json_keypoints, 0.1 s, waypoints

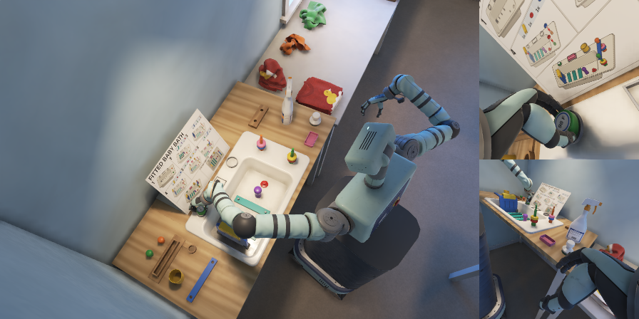R 268 -428 209, -21 38 -90, 87 50 0, 56, tips 13 5 105, 18 73 105, 4 73 106. L 576 477 121, -12 11 -99, -71 -70 1, 35, tips 12 -14 105, 17 -62 105, 3 -62 105. Base. Camera -4 644 1597, 37 -29 -88, -72 -69 -8
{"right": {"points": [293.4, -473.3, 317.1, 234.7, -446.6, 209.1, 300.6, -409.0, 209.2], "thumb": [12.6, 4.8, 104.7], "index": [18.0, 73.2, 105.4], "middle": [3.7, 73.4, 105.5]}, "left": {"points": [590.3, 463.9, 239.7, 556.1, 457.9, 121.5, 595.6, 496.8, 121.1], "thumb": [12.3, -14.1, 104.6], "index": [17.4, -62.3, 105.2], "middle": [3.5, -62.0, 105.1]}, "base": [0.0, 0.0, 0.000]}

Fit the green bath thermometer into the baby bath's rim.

{"right": {"points": [293.3, -473.5, 317.1, 233.9, -445.7, 209.6, 300.3, -407.8, 209.9], "thumb": [12.6, 3.8, 104.2], "index": [18.0, 73.4, 105.4]}, "left": {"points": [574.0, 478.8, 235.0, 557.8, 466.2, 114.9, 587.6, 495.5, 115.1], "thumb": [13.6, -30.3, 101.6], "index": [17.0, -51.7, 103.2], "middle": [3.9, -55.2, 103.2]}, "base": [0.0, 0.0, -0.001]}
